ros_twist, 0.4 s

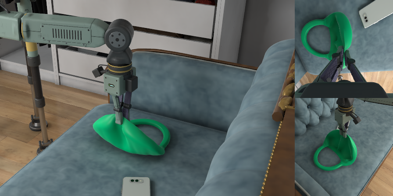R 774 324 129, 0 0 -100, 65 -76 0, 3. Camera 1656 62 698, -82 32 -48, 35 94 2

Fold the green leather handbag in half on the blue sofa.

twist: {linear: {x: -0.010, y: 0.015, z: 0.003}, angular: {x: 0.00, y: 0.00, z: 0.00}}
gripper: {position: 0.005}
